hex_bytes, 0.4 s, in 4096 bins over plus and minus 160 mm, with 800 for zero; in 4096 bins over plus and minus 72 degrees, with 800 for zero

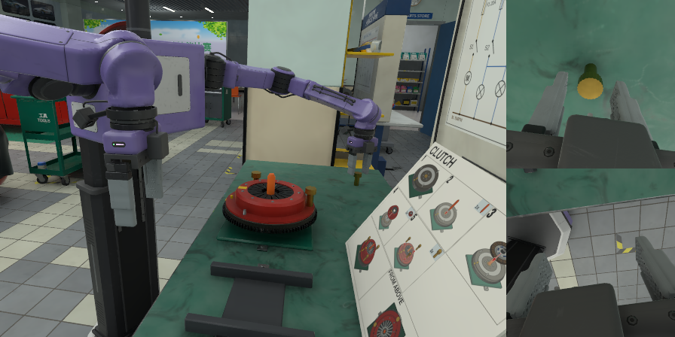R -171 215 471, 2 100 0, -10 0 -99, 94. L 391 345 1097, 0 100 0, -95 0 -31, 49. Base. Camera 401, 1 30 95, 100 -4 0

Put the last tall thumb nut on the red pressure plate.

8008008008008008000008027FB81E8008008007A4800800800
